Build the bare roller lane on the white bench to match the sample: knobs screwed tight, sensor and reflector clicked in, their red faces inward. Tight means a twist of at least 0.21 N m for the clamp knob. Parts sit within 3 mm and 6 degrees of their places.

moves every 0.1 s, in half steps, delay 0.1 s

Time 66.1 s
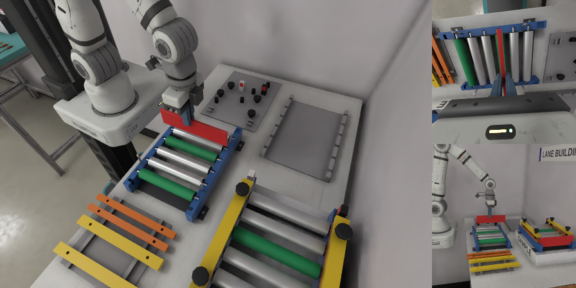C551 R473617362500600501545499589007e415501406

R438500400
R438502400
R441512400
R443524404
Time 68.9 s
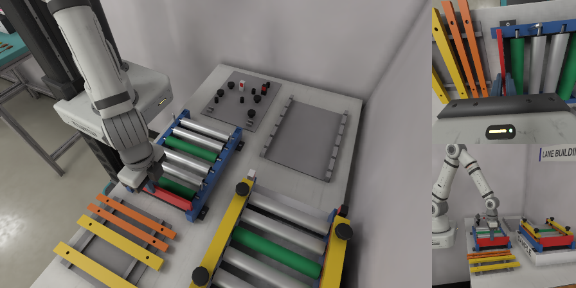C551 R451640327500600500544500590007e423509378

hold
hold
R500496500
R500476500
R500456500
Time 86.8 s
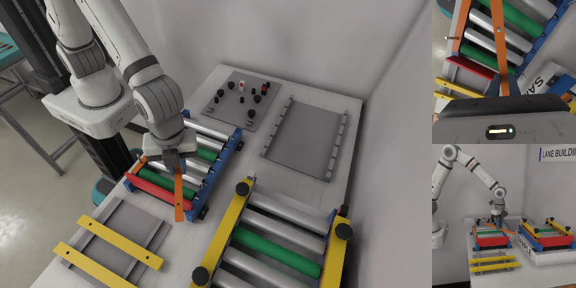C551 R472626333500600500600500505017e421513388

R560496543500540500500
R561498542501540498500
R561500542501540498500
R560508540500538500500
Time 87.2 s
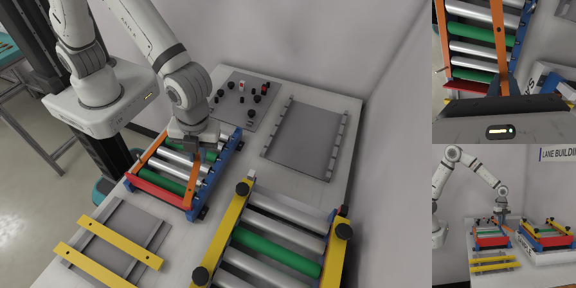C551 R485626341500600500597500477017e426514391

R555516540500536500500
R541524529500530500500
R525526517500522497500
R510520507501512498500
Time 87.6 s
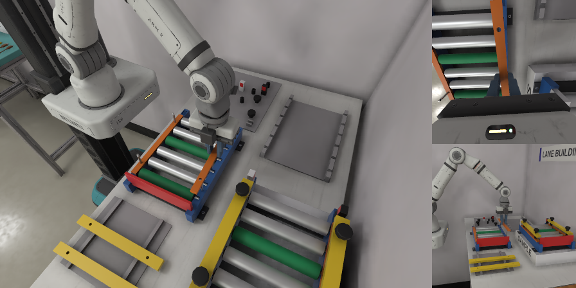C551 R493630347500600500590500457017e432517391

R503506502500504500500
hold
hold
hold
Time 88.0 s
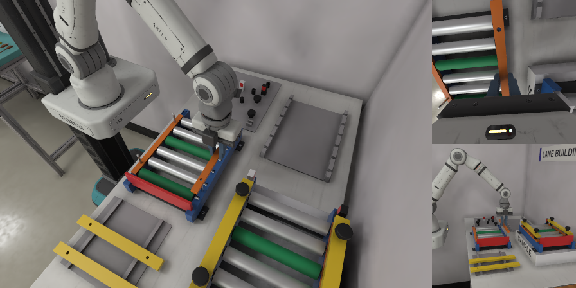C551 R494631348500600500589500455017e433517391

R497502500
R496504502
R497508500
R500512500
R500518500
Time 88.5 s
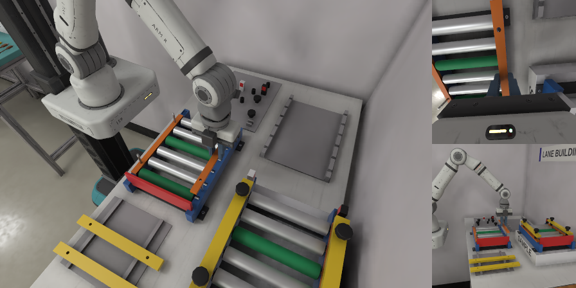C551 R494633348500600500589500455017e434518391

R499522502
R499516502
hold
hold
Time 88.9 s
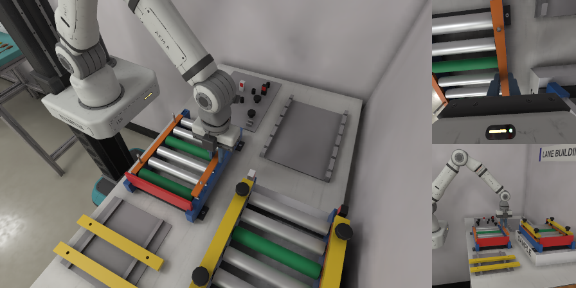C551 R493636348500600500590500455017e435519390

hold
R500512500
R500526500
R500538500
R500536500
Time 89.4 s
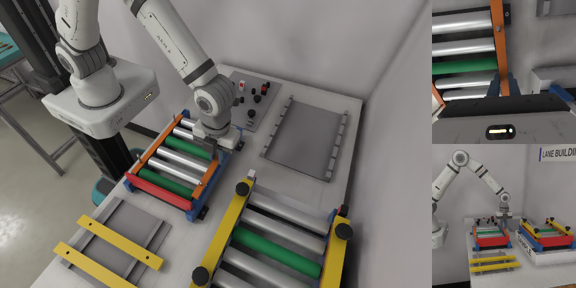C551 R494639348500600500589500455017e436520389

R498526499
R497516500
hold
hold
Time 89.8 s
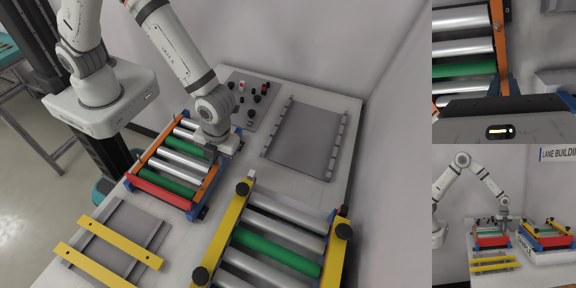C551 R493644348500600500589500455017e438522387

hold
R500502500500500500510
R500502500500500500509
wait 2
R496498502
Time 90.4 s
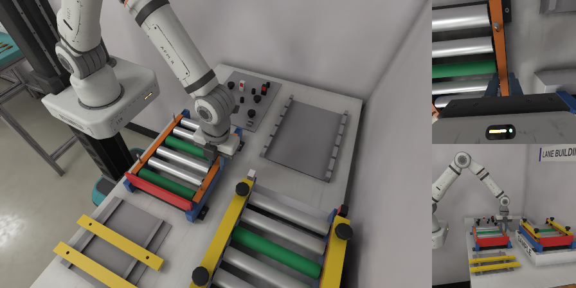C551 R494644347500600500590500456026e438522387

R496486502
R498470503500498500505
R502442511500490500500
R510420520500482500500
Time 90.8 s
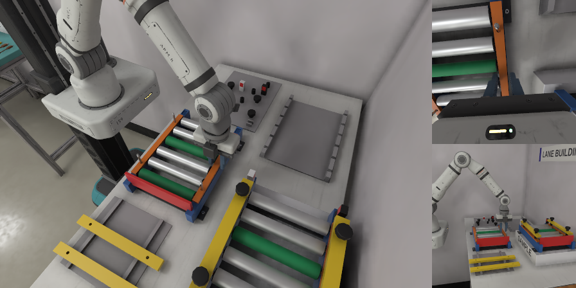C551 R494641348500600500590500457030e436520389

R523420545500474500500
R534440571500470500500
R545470592502468501500
R549494597502468501500
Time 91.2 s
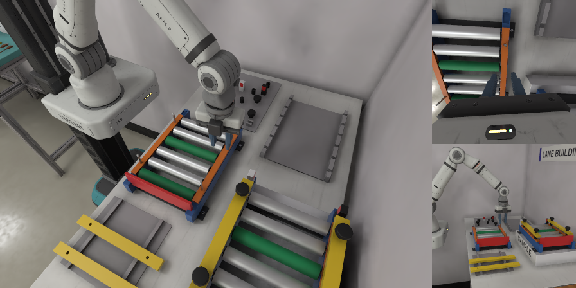C551 R499627358501600500596499474030e433515398

R551508599500468500500
R549512600500468500500
R548514602500468500500
R549514600500468500500
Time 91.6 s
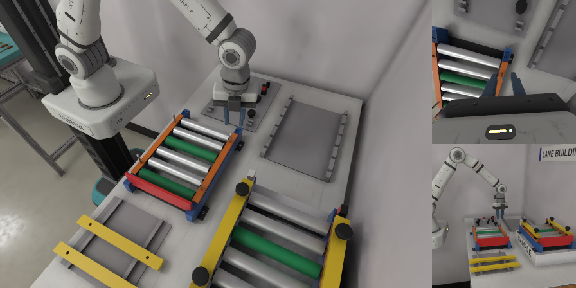C551 R509628378500600499600500496030e439516406

R549514600501468498500
R549512600503470500500
R549514600502468501500
R551514599500468500500
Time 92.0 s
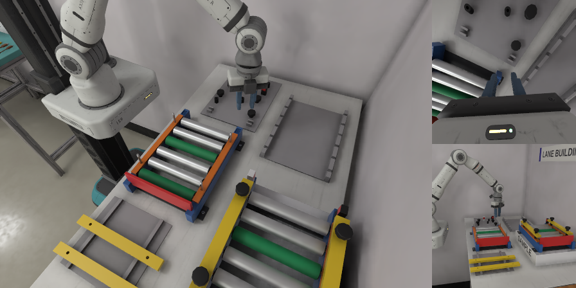C551 R518631399500600500598500517030e445519414

R549514600501468498500
R549512600501468498500
R549512600501468498500
R549514600500468500500
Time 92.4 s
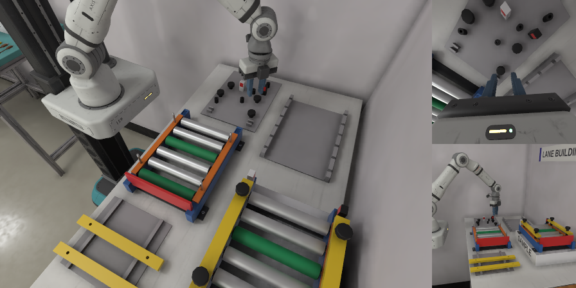C551 R529634419500600499592500539030e452524423

R549514600500468500500
R551514599500468500500
R549520597503470500500
R545526589503470500500
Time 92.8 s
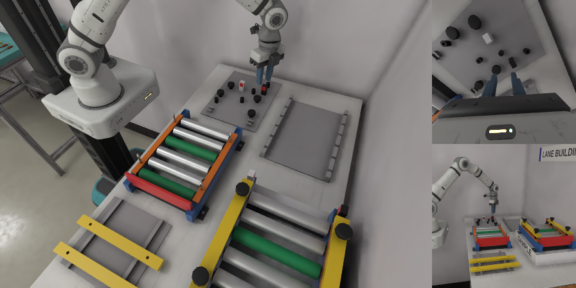C551 R539636439500600499581501558030e460532433

R534532568501476498500
R520532543501482498500
R508522519
hold
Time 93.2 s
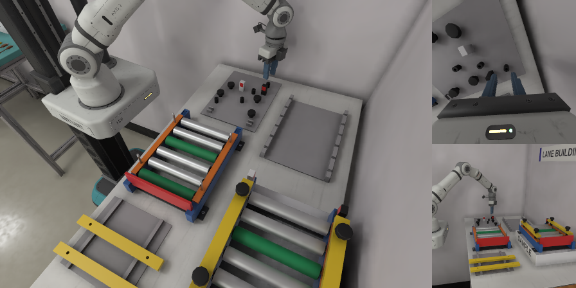C551 R544643451500600500571500570030e465538438

R502500501500500500500
R500498500
hold
hold
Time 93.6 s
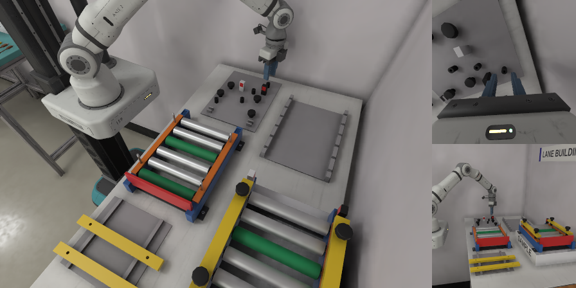C551 R545643451500600500571500571030e465539438

R500524500
R500550500
R500556500
R500538500
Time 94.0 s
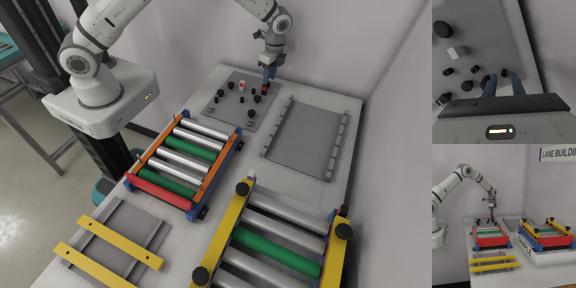C551 R545651451500600500571500570030e468542438

R498522499
R498516499
R500508500
hold
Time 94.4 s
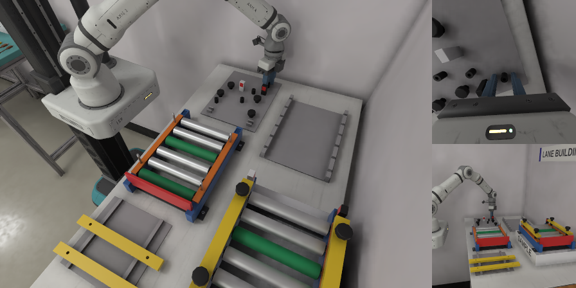C551 R545654451500600500571500570030e469543438

hold
R500500500500500500470
hold
hold
hold
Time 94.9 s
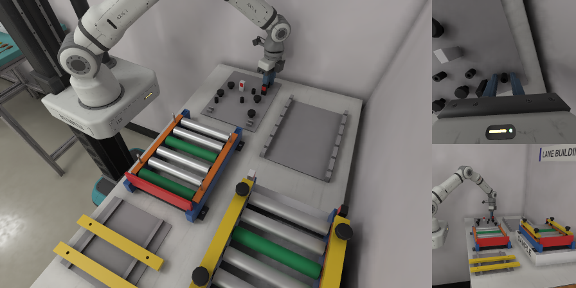C551 R545654451500600500571500570019e469544438

hold
hold
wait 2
R500474500
R498448496
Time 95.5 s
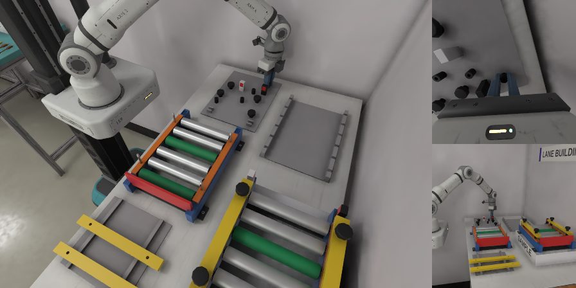C551 R545654451500600500571500570014e469544438

R489422479501498498500
R477420455500494500500
R464434428500492500500
R455456408499492502500
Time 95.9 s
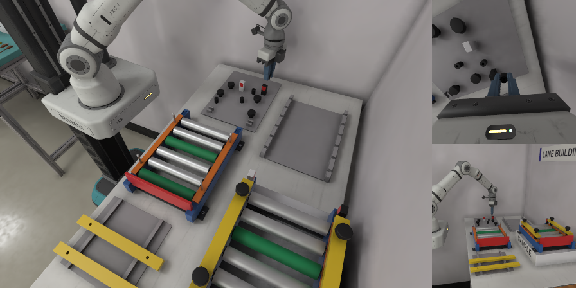C551 R541638443501600500569499573014e461533433

R449472399499492502500
R449478396500492500500
R447482394500492500500
R447484394500494500500
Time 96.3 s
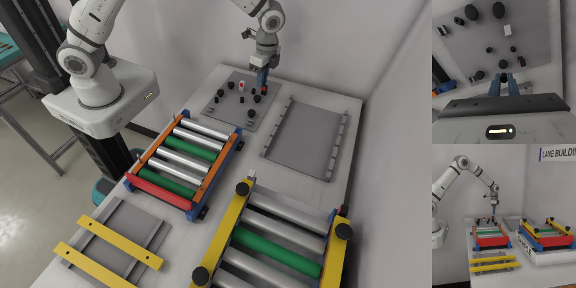C551 R531634423501600501565499576014e453524423

R447482394499492502500
R447482394499492502500
R447482394499492502500
R449484396500492500500
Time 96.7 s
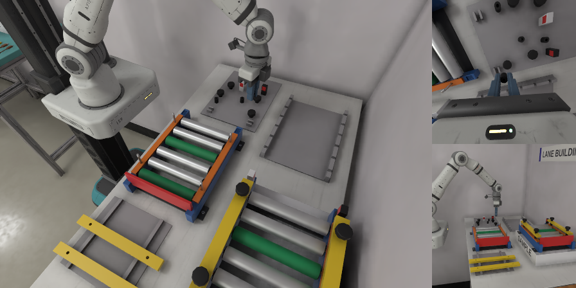C551 R522631404500600500561499579014e447520416

R449484396500492500500
R447484394499494502500
R449488396497494500500
R452496401497492500500
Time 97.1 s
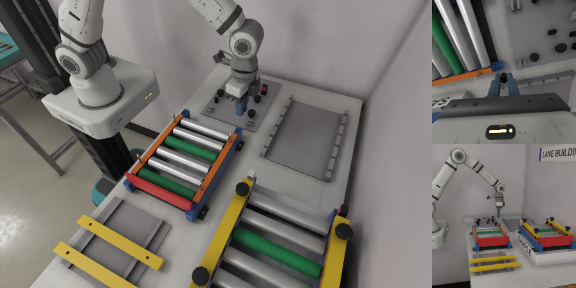C551 R510627380500600500556500583014e438515406

R461510423
R474520448500496500500
R488518476
hold
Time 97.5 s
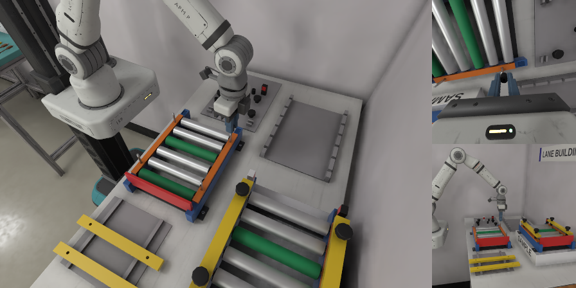C551 R504630368500600500554500584014e437516401

hold
hold
hold
R500502500
R497504500
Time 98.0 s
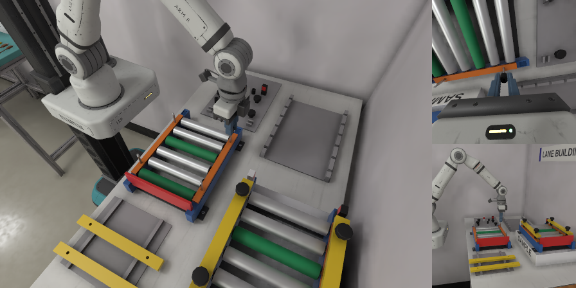C551 R504630368500600500554500584014e437516401

R497508500
R500512500
R500520500
R500522500
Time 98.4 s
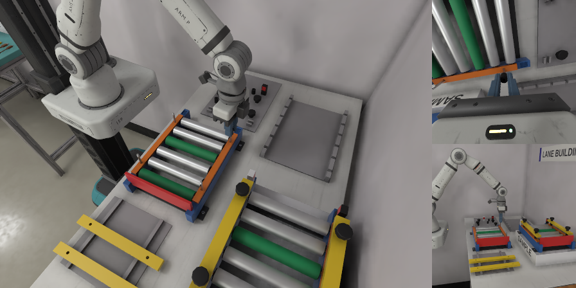C551 R504632368500600500554500584014e437516400

R500516500
R500506500
hold
hold
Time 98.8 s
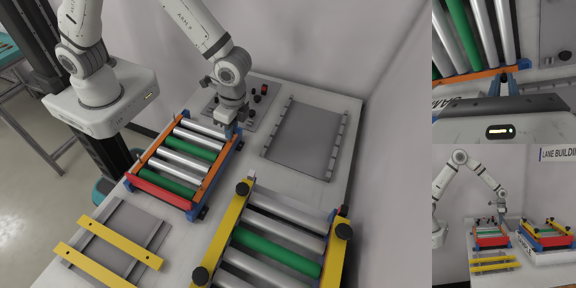C551 R504635368500600500554500584014e439518400

hold
R500510500
R500520500
R500528500
R500524500
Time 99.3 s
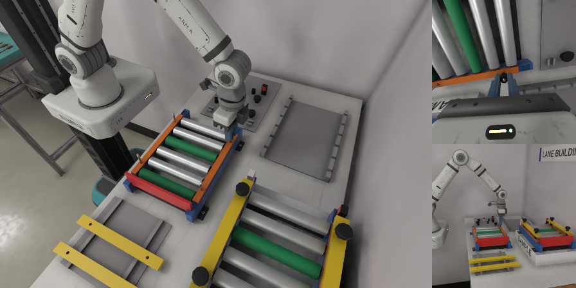C551 R504638368500600500554500584014e440518399

R499520502
R499514502
R500508500
hold
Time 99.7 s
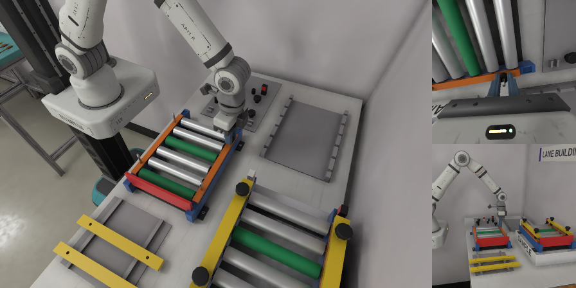C551 R504641369500600500554500584014e442520398

hold
R500502500500500500512
hold
hold
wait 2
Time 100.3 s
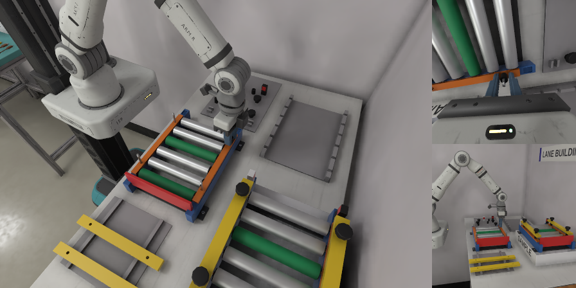C551 R504642369500600500554500584025e442520398

hold
R500490500
R500474500
R500456500
R498442499
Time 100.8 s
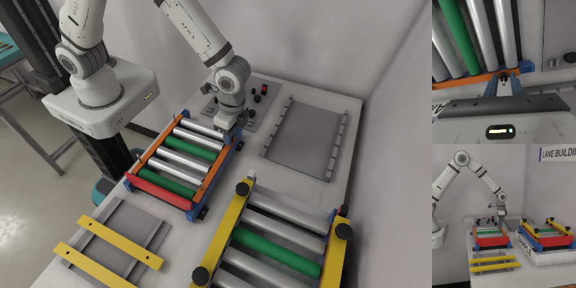C551 R504640369500600500554500584026e441519399

R504440511500500500504
R512446534
R522466564
R531488589
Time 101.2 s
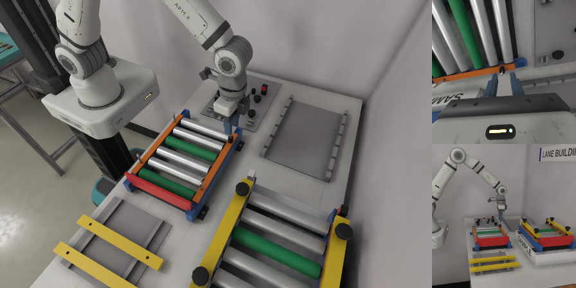C551 R505627373501600500554500584030e436515404

R535506602
R538516609
R538520609
R536520608500502500500
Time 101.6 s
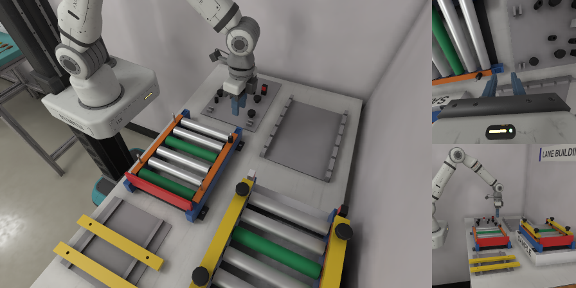C551 R512629393500600500554500584030e440516412

R536520608
R538520609
R539520607
R537520606
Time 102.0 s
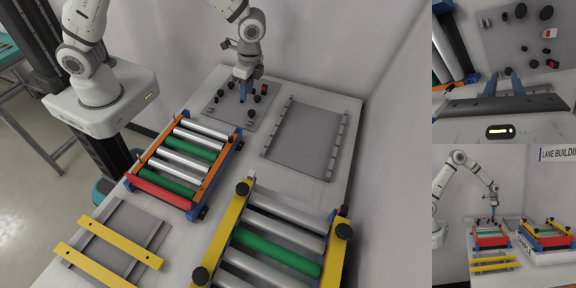C551 R520633415500600499554501584030e446519422

R537522606
R534528604
R529534587
R522538560
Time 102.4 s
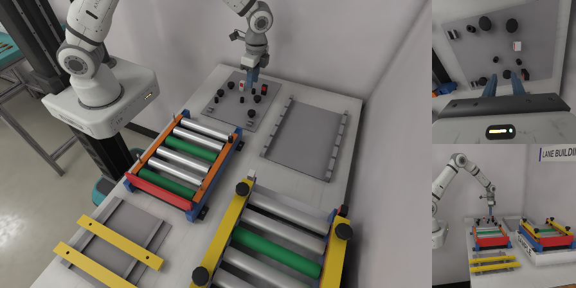C551 R527638436500600499554501584030e453525431

R511530531501502498500
R503516512
hold
hold
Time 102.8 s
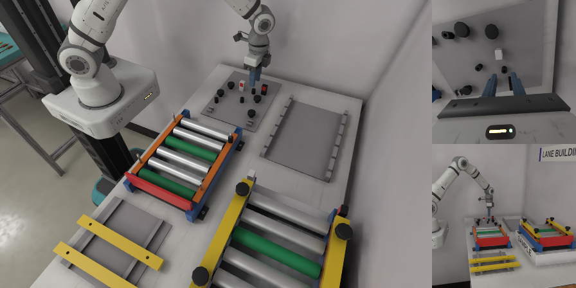C551 R529643442500600500555500583030e456527433

hold
R500526500
R500550500
R500556500
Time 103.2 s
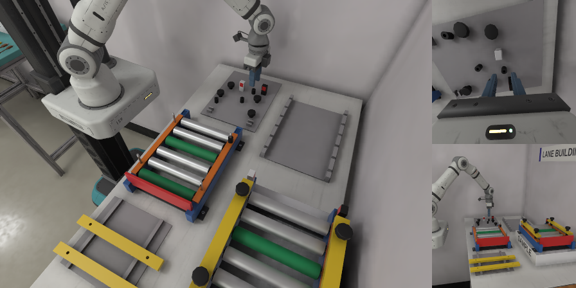C551 R529644442501600500555500583030e456528433

R500540500
R498524499500500500500
R498514499
R500508500
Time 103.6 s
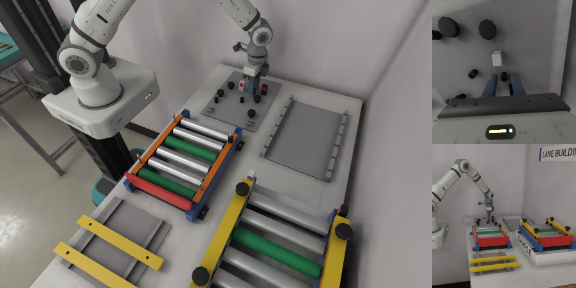C551 R529653442500600500555500583030e460532434

R500502500
hold
R500498500500500500470
hold
hold
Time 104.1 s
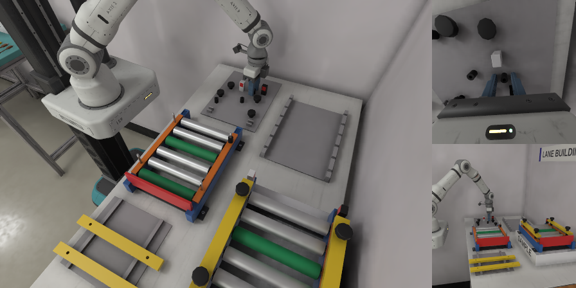C551 R529654442500600500555500583030e461533434

R500500500
hold
hold
hold
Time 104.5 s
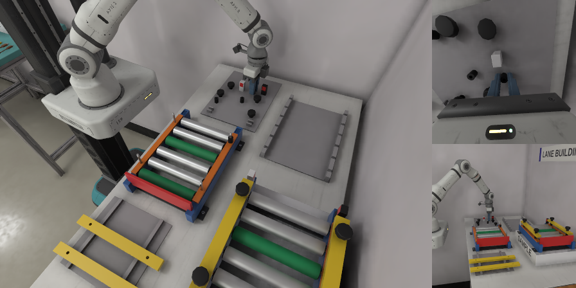C551 R529654442500600500555500583015e461533434

hold
R500474500
R500446497
R493420480
R483414457
R470426427
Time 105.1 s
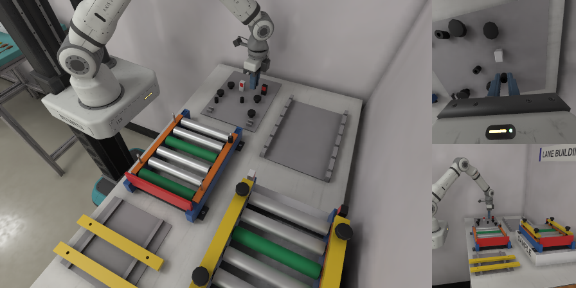C551 R528643440500600500555500583015e454526431

R462448408
R457470395
R457478392
R457482392500498500500
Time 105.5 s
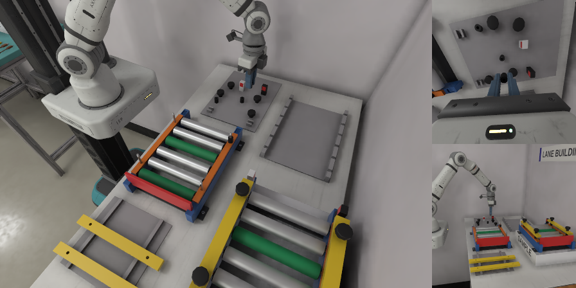C551 R521633421500600500555500583015e445518422

R457482392
R455484391
R455482391499500502500
R455484391
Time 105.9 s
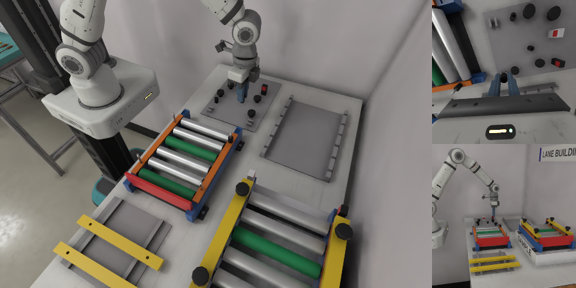C551 R512630399501600501554499584015e438515413

R457484392
R457484392
R457482392
R455482391
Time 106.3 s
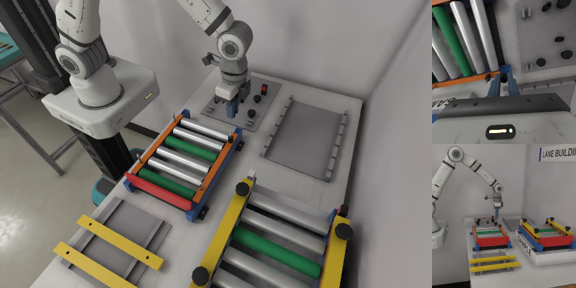C551 R503627377500600501554499584015e433513404

R455482391
R457484392
R457484392
R458486390499498502500
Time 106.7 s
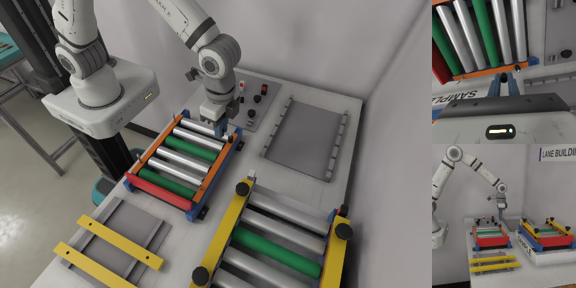C551 R495623355500600500554499584015e429513396

R458488390
R459506396
R461524405
R472542434
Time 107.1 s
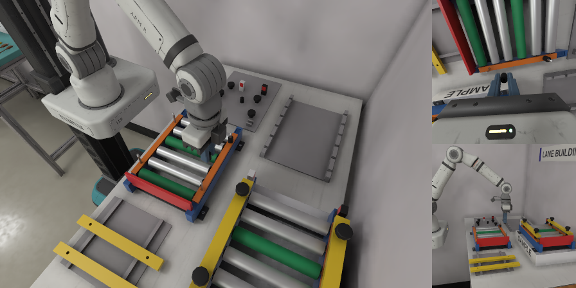C551 R487622336500600500554500584015e427515389

R485546466498500499500
R496532489
hold
hold
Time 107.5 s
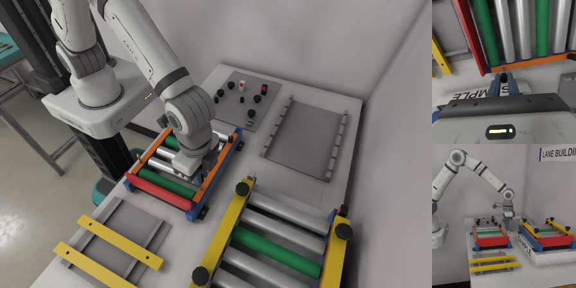C551 R483630327500600500554500584015e429519382

hold
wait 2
R499502502
R500504503
R500510503
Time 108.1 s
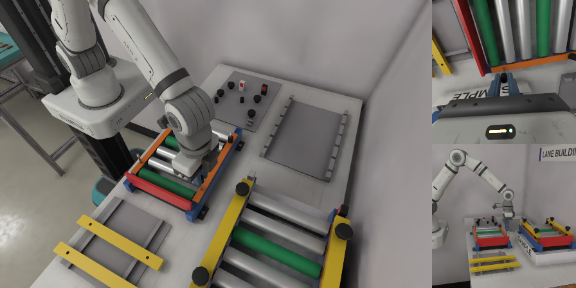C551 R483630327500600500554500584015e429519382

R499514502
R500520500
R500522500
R500516500
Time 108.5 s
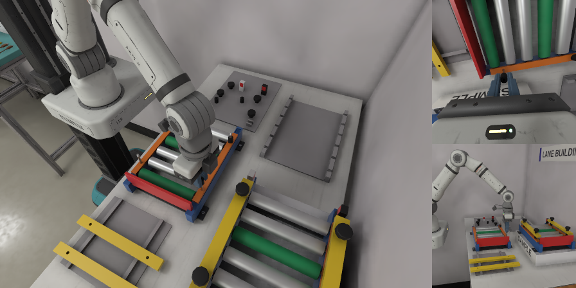C551 R483634327500600500554500584015e430521381

hold
hold
hold
R500510500
R500520500
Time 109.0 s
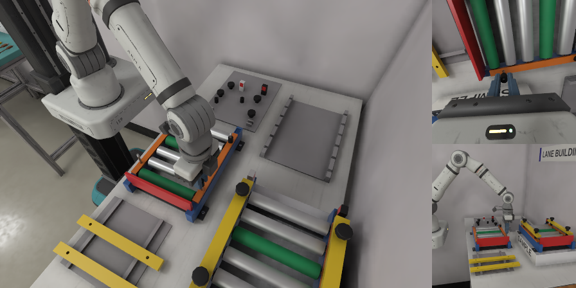C551 R483635327500600500554500584015e431521380

R500528500
R500526500
R499520502
R500514500
